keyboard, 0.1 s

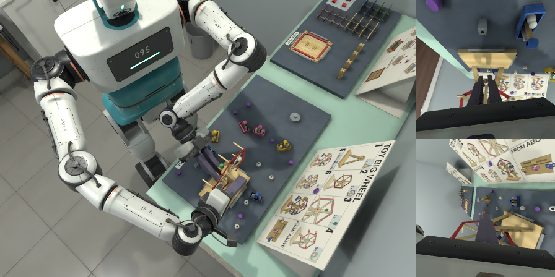R 59 786 262, 54 50 68, -31 87 -39, 0. L -3 872 310, 58 56 -59, 61 18 77, 14. Base. Camera 972, -4 89 46, 100 5 0

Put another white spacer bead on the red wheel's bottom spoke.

L> d2 s2 x14
